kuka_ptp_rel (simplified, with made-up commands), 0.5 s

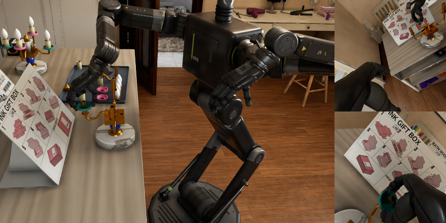R joints 100 32 -106 101 60 -74 89, 527 -118 1021, -3 1 -100, 98 -21 -3, 49, tips 15 15 124, 23 78 126, 7 80 125, -11 43 56, -22 42 51. L joints 68 121 -38 140 117 -64 8, 236 341 1184, 0 0 -100, -94 34 -1, 96, tips 15 12 123, 21 -106 124, 4 -106 125, -13 -107 122, -28 -104 102. Torso joints 356. Base. Camera 858 912 1652, -49 -70 -52, -84 54 5

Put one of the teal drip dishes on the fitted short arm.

R: PTP_REL {A1 -1.59, A2 -0.15, A3 -0.55, A4 0.06, A5 -1.82, A6 0.64, A7 1.13}
R: GRIP(34.5)
